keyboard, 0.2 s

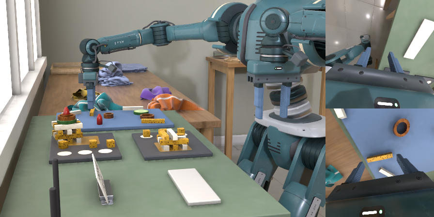R -266 326 1677, 0 100 -1, 8 -1 -100, 92. L 252 224 1034, 0 100 0, -98 0 -21, 50. Base. Camera 382, 0 20 98, 100 0 0

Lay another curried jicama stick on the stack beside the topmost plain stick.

R> f2 w1
